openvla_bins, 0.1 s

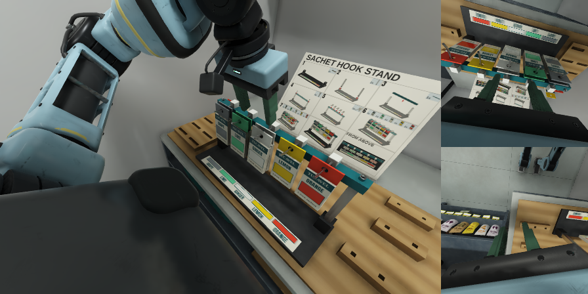R 314 200 120, 0 75 66, -85 -34 39, 32. L 74 -73 353, 30 53 79, -62 -52 59, 59. Base. Head 51 41. Camera 1298, 0 -75 -66

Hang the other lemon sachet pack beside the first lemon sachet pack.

128 128 128 128 128 128 75 119 118 141 128 128 128 136 128 128 128 128 128
